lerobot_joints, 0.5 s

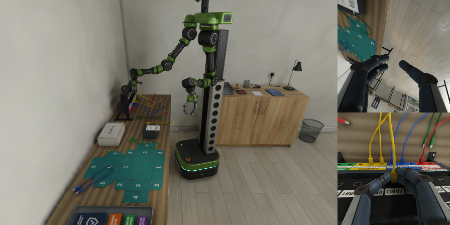R joints -6 34 54 -36 -93 -73, 668 -216 980, 10 5 -99, 15 99 6, 7, tips 0 -12 145, 12 11 146, -12 13 147. L joints 33 -23 128 -28 -111 -35, 279 429 1021, 33 34 -88, -94 6 -33, 22, tips 0 20 146, 12 -19 147, -12 -19 147. Torso joints 805. Base. Camera 734 1659 1706, -20 -86 -46, -97 23 -1
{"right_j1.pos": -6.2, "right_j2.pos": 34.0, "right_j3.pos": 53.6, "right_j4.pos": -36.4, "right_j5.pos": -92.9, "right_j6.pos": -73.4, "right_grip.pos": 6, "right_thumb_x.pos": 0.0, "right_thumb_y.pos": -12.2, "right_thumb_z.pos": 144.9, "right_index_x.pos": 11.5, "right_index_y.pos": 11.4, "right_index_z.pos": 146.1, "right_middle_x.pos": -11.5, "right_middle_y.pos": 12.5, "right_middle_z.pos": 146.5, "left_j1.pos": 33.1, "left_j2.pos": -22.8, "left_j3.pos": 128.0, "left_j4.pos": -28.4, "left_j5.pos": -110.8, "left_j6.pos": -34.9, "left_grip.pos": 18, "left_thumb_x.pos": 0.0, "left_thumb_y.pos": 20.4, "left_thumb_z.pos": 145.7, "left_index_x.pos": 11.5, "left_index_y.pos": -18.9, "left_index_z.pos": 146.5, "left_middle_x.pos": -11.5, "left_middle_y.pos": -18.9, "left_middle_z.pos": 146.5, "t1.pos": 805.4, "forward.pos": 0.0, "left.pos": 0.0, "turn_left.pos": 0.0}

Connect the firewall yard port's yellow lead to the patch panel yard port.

{"right_j1.pos": -5.8, "right_j2.pos": 36.6, "right_j3.pos": 48.9, "right_j4.pos": -36.6, "right_j5.pos": -90.6, "right_j6.pos": -72.1, "right_grip.pos": 0, "right_thumb_x.pos": 0.0, "right_thumb_y.pos": -0.8, "right_thumb_z.pos": 140.1, "right_index_x.pos": 11.5, "right_index_y.pos": 2.3, "right_index_z.pos": 143.1, "right_middle_x.pos": -11.5, "right_middle_y.pos": 1.6, "right_middle_z.pos": 142.6, "left_j1.pos": 32.7, "left_j2.pos": -22.5, "left_j3.pos": 127.8, "left_j4.pos": -28.5, "left_j5.pos": -111.1, "left_j6.pos": -34.6, "left_grip.pos": 17, "left_thumb_x.pos": 0.0, "left_thumb_y.pos": 20.0, "left_thumb_z.pos": 145.8, "left_index_x.pos": 11.5, "left_index_y.pos": -18.7, "left_index_z.pos": 146.8, "left_middle_x.pos": -11.5, "left_middle_y.pos": -18.7, "left_middle_z.pos": 146.8, "t1.pos": 805.2, "forward.pos": 0.2, "left.pos": 0.0, "turn_left.pos": 0.0}
